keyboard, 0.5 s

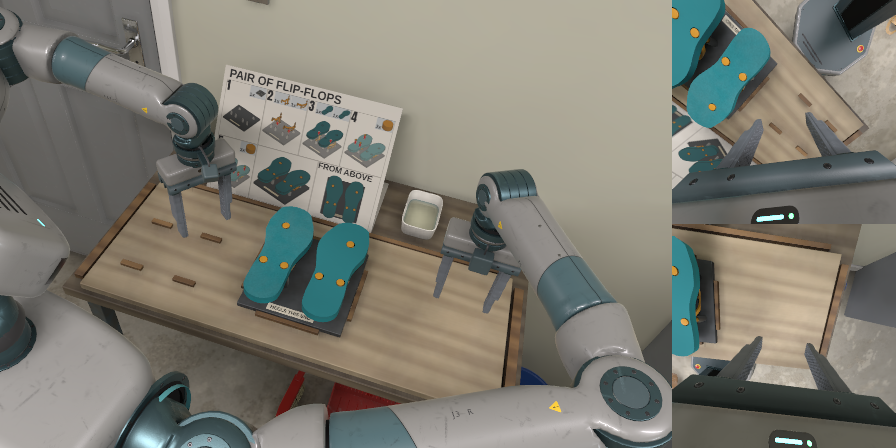R 300 811 595, 0 100 0, 95 0 -31, 80. L -187 811 747, 0 100 0, -82 0 -58, 80. Base. Camera 978, 6 73 68, 100 -9 0

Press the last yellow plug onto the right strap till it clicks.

esc
